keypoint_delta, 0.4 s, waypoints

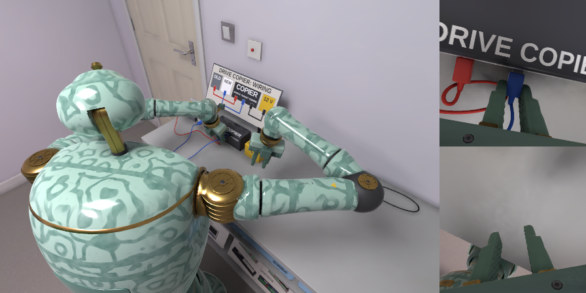R 108 640 584, -21 98 6, 96 22 -19, 30. L -32 731 834, 24 94 23, 69 0 -72, 17. Base. Camera 779, -4 68 73, 100 5 0

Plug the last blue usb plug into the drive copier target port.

R501501501500499500500499500 L507501506489499513512499489 B500500500
